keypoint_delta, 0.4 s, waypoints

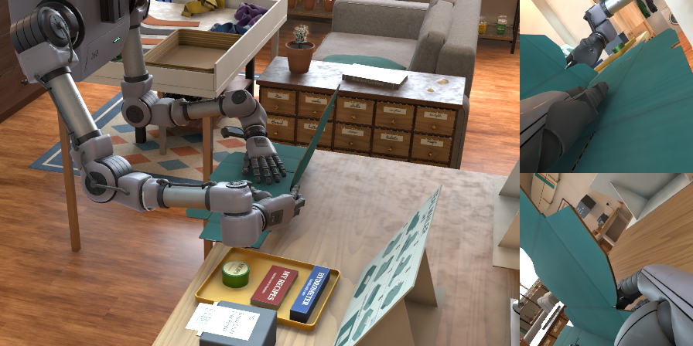R 49 863 1583, -16 12 98, 98 12 15, 96, tips 15 -12 123, 26 106 124, 5 106 125, -16 106 122, -39 99 105. L 16 991 1837, 6 92 -39, -19 40 90, 29, tips 56 -104 74, 30 -143 97, 5 -154 101, -20 -145 97, -44 -122 86. Base. Camera 1781, 1 46 89, 100 -2 0

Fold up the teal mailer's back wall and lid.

R476490510498574480497532493t500500500i499494502m500500500r500500500l499503498 L500508498497497500492513525t501500501i499505506m500509510r501507508l500499500 B500500500
